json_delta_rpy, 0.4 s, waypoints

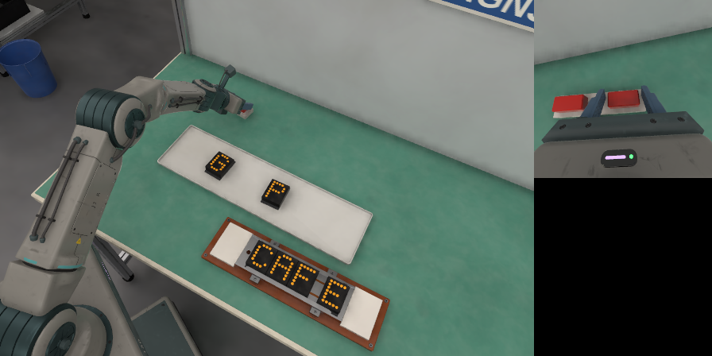R 740 428 40, 70 24 -67, 32 -95 0, 65. Base. Camera 293 -304 900, 34 43 -84, 82 -57 4

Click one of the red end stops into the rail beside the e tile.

{"arm": {"position": {"x": 0.0, "y": 0.6, "z": -2.5}, "rotation": {"roll": -0.2, "pitch": 0.0, "yaw": 0.0}, "grip": 0.40}, "base": {"forward": -0.1, "left": 0.0, "turn_left": 0.0}}
